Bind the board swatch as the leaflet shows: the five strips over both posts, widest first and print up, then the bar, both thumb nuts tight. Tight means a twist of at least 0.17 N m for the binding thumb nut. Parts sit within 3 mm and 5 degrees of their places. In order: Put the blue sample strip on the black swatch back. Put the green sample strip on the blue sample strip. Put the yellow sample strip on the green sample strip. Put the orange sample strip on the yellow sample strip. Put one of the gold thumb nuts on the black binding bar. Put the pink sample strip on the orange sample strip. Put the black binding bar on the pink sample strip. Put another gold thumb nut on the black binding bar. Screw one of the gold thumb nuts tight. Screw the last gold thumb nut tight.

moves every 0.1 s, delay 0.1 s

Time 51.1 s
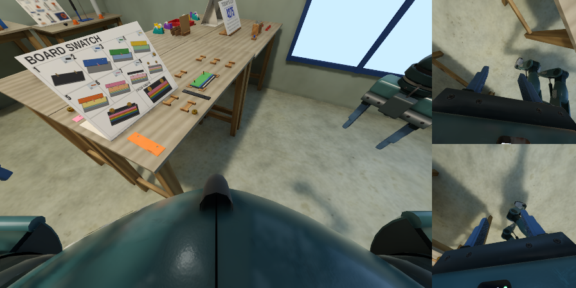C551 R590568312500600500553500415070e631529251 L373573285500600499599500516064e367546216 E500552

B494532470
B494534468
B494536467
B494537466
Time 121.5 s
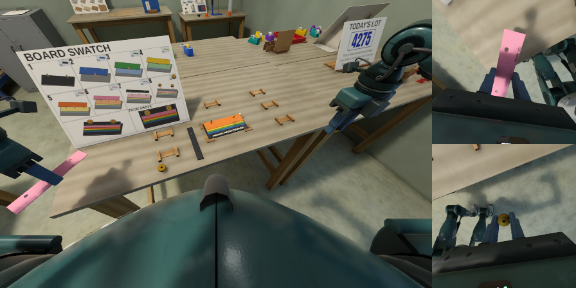C551 R583576325500600500596500527023e628527264 L400579288500600500592500462035e364535224 E500552

B510487515
B509489513
B508491511
B507492509
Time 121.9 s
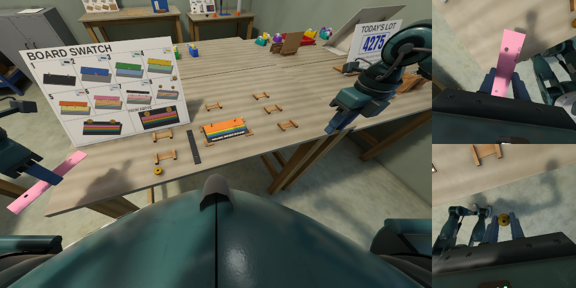C551 R583576325500600500596500527023e627527264 L400579288500600500592500462035e364535224 E500552

B505493507
B503495505
B502497503
hold
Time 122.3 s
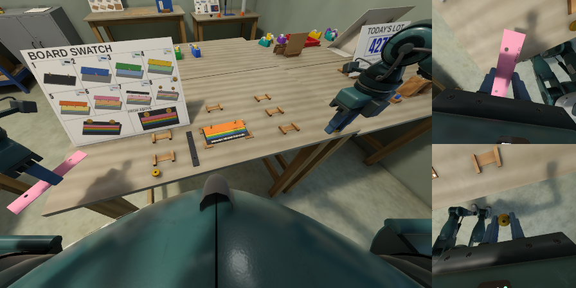C551 R583576325500600500596500527023e627527264 L400579288500600500592500462035e364535224 E500552

hold
hold
hold
L510501505500501500500
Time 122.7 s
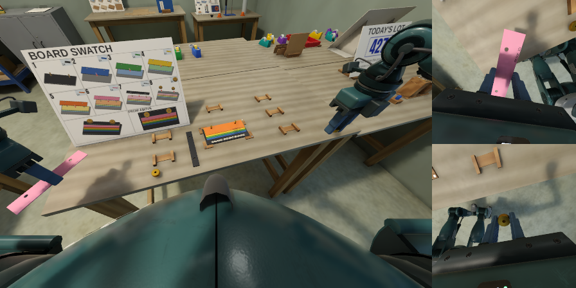C551 R583576325500600500596500527023e628527264 L400579288500600500592500462035e364535224 E500552

L521502511500503500500
L531503518500505500500
L537503521500507500500
L543503524500509500500
